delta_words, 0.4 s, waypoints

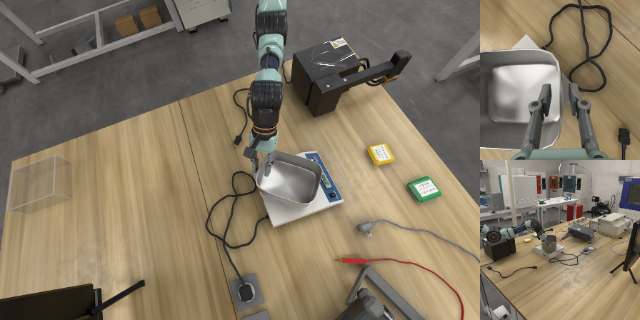R -22 636 235, -12 86 -49, -93 9 37, 28. Base. Camera 766, -13 91 39, 99 14 0

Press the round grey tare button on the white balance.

R right 1 up 13 away 3 close 1
